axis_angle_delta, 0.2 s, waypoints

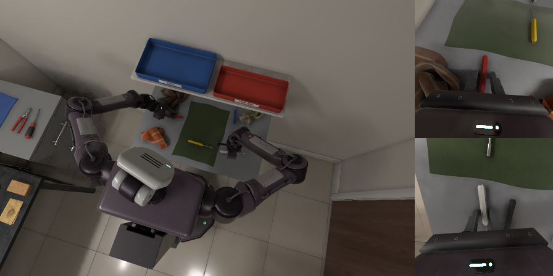R 375 -217 773, 0 0 -100, 98 18 0, 25. L 501 175 782, 10 -66 -74, -99 -12 -3, 28. Base. Camera 66 -163 2041, 27 8 -96, 27 -96 0

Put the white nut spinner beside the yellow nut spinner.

right position: 0.0 0.0 0.0; gripper: 2.0
left position: 0.0 0.0 -0.3; rotation: -0.41 -0.79 -0.46 0.1
